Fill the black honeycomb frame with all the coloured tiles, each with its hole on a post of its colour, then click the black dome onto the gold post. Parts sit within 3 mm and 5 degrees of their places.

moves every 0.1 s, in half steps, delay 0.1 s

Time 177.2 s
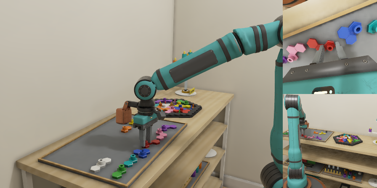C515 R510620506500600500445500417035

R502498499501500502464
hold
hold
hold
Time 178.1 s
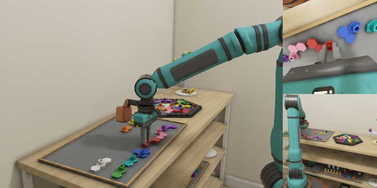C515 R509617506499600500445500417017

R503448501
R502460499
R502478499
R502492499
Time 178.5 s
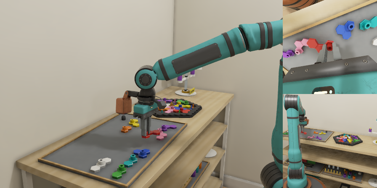C515 R510609506499600500445500417017

hold
hold
R505490515
R511484535
R517480565500502500500
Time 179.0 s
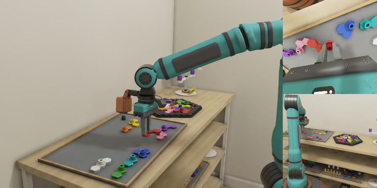C515 R510608508499600500445500417017

R522480591502506499500
R526482611502512499500
R527486617502520499500
R528490619500528500500
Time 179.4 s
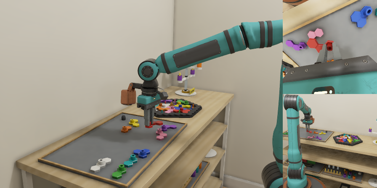C515 R514605525500600500441500420017

R529492621502534499500
R529492621502536499500
R529494621502538499500
R529494621502538499500
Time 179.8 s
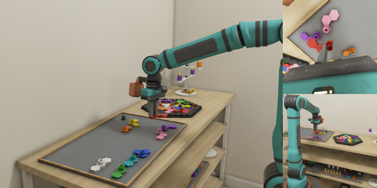C515 R519603548500600500424499435017

R529496621502538499500
R529496621502538499500
R529498621502538499500
R529498621502538499500
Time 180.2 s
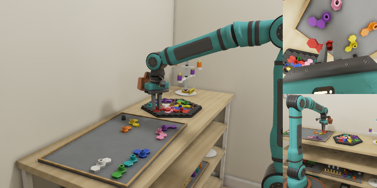C515 R524603571500600499410499456017

R528498619502538499500
R528498619502538499500
R528500619502538499500
R528500619502538499500
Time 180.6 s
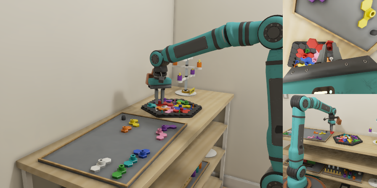C515 R530603594500600500402499479017

R528500619502538499500
R528500619502538499500
R528502619502536499500
R528504619502528499500
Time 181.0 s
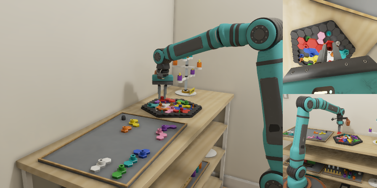C515 R535603617500600500400500504017

R528504619502522499500
R528510614
R526514609500506500500
R522518584
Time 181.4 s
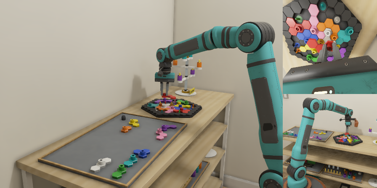C515 R540605639500600500401500517017

R515518559
R508512529502500499500
R504508514
hold
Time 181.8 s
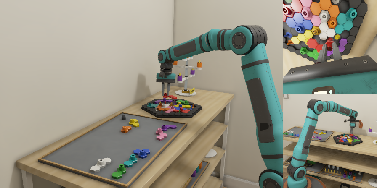C515 R542609650500600500401500517017

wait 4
R501496497
R500496496
hold
hold
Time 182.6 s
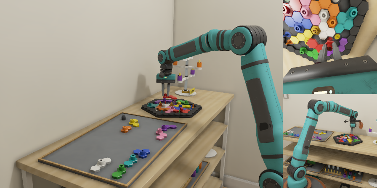C515 R542609650500600500401500517017

hold
R501506497
R501518497
R502528499
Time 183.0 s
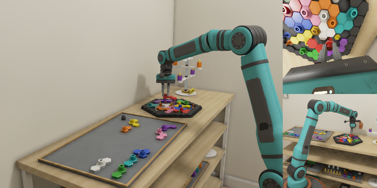C515 R542610650500600500401500517017

R502530499
R502528499
R501526497
R501522497
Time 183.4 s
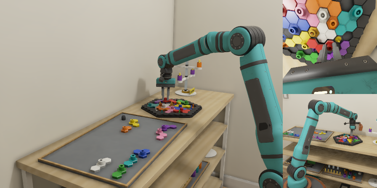C515 R542616650500600500401500517017

R501518497
R502510499
R502506499
hold
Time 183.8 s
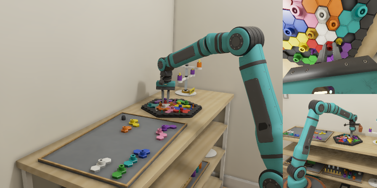C515 R542620650500600500401500517017

hold
hold
R501498497500500500510
R501498497500500500508
hold
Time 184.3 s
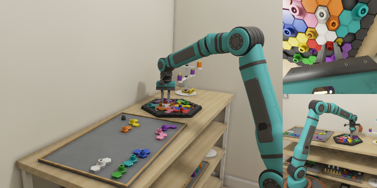C515 R542620650500600500401500517027

hold
R501488497
R502472499
R499458494
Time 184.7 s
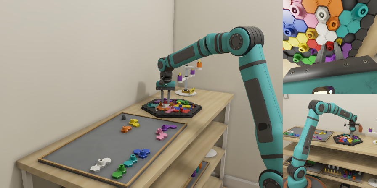C515 R542620650500600500401500517025

R496450486
R483452466500500500510
R469456439500502500500
R455466413500506500500
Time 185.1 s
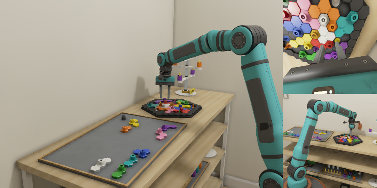C515 R540611646500600500402500517035

R450478400500510500500
R447488394500514500500
R447496392500516500500
R445498393501518502500
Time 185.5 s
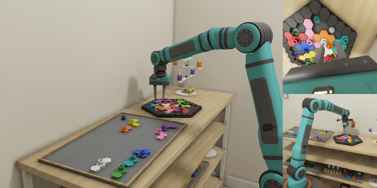C515 R531608628501600500403501524035

R445500393501518502500
R447500392498518501500
R446498391498518501500
R445498393498520501500
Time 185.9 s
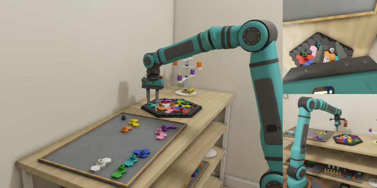C515 R520608608500600500407500536035

R445496393500520500500
R445496393500518500500
R444496391498518501500
R447494392498518501500
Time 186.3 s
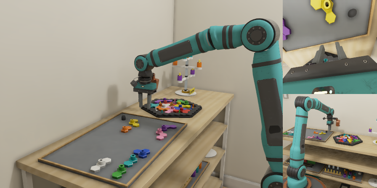C515 R509608587501600501412500548035

R447492392498518501500
R445492393501516502500
R445492393499514503500
R446496395498510501500
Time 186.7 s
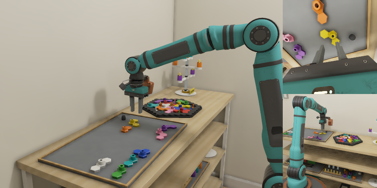C515 R498608567500600501418500558035

R447500399498506501500
R455506413
R468512436
R481512460
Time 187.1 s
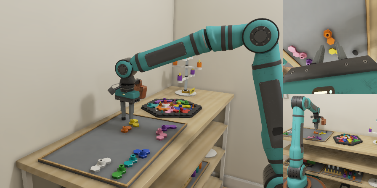C515 R488608549500600501421500561035

R491512480
R499506492
hold
hold
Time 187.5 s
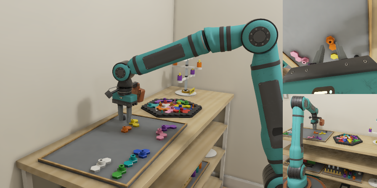C515 R487611545500600500420500561035

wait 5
R500508500
R498520501
R497532499
R499534498
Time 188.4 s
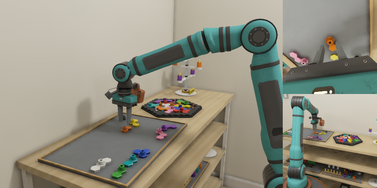C515 R486612545500600500420500560035

R501530497
R502524499
R502516499
R502508499
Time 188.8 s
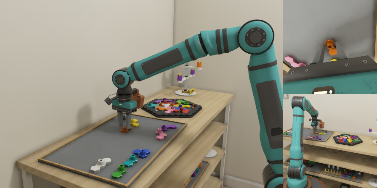C515 R486619545500600500420500560035

R502502499
hold
R502498499500500500464
hold
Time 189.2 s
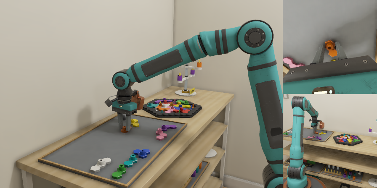C515 R486620545500600500420500561035

hold
hold
R502494499
R502488499
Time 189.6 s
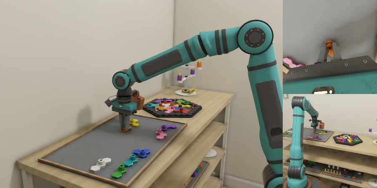C515 R486620545500600500420500561017

R502474499
R502458499
R500448500
R499446498
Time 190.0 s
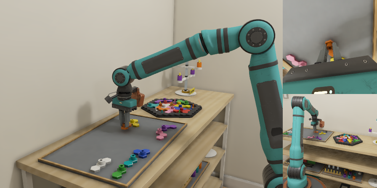C515 R486615545500600500420500561017

R501458497
hold
hold
hold
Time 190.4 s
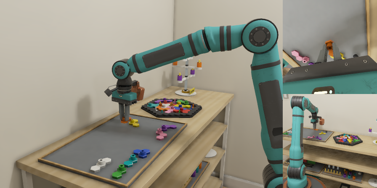C515 R486609545500600500420500561017

hold
hold
R513490510
R526482524
R548478545500498500500
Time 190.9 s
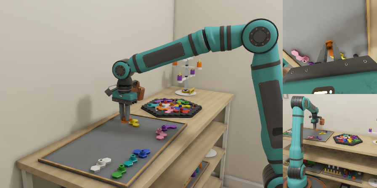C515 R487608546500600500420500560017

R567478563502494499500
R580480574502488499500
R587484580502480499500
R590490581500472500500
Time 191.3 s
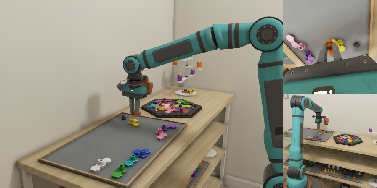C515 R500605558500600500417500556017

R588492582500466500500
R588492582502464499500
R588492582502464499500
R588494582502464499500
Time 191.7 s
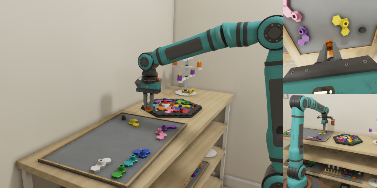C515 R516603574500600500407500536017

R590496581502464499500
R590496581502464499500
R588496582502466499500
R588496582502466499500
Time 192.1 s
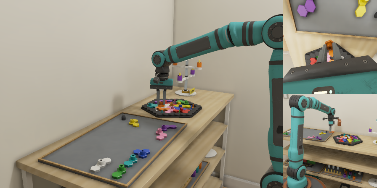C515 R533603590500600500401500513017

R588498582502464499500
R588498582502464499500
R588500582502464499500
R588500582502464499500
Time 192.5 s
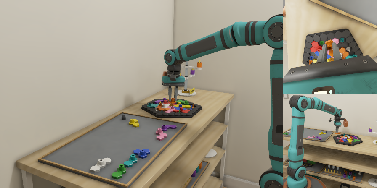C515 R550603606500600500401500490017

R588500582502466499500
R588502582502472499500
R588504582500478500500
R586510578
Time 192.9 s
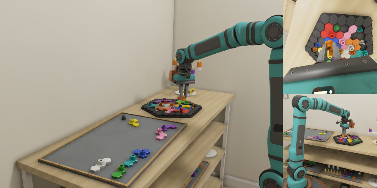C515 R567604622500600500405500469017

R579514572502494499500
R562518556
R543518538
R524514520
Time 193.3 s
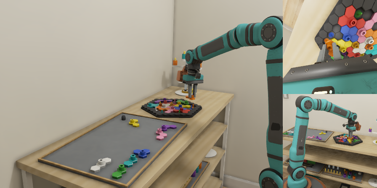C515 R580607635499600500406500465017

R510508509
hold
hold
R501498497500500500500
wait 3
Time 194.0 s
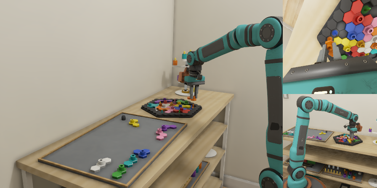C515 R582609637500600500406500465017

R503506497
R503518497500498500500
R503528497
R501532497
R501530497
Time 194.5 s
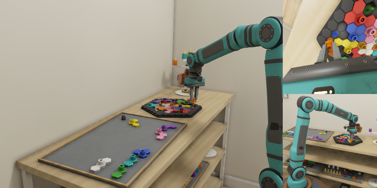C515 R582613637500600500407500464017

R501526497
R501520497
R501516497
R502510499
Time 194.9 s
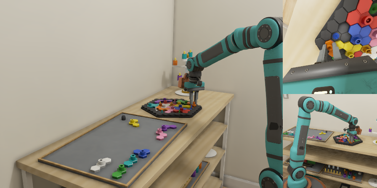C515 R582618636500600500407500464017

R502506499
hold
R501500497
hold
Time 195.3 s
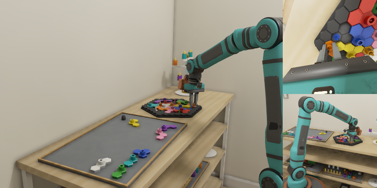C515 R582620636500600500407500464017

hold
R501498497500500500510
R501498497500500500508
hold
hold
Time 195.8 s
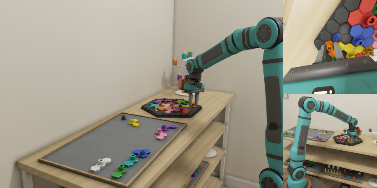C515 R582620636500600500407500464025

R502488499
R502472499
R498456496
R492450491
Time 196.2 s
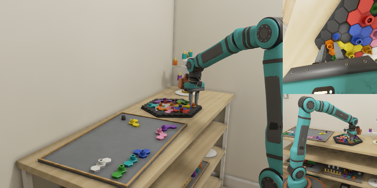C515 R582618637500600500407500464025

R471452473500500500510
R443456455
R420468437500502500500
R410480428
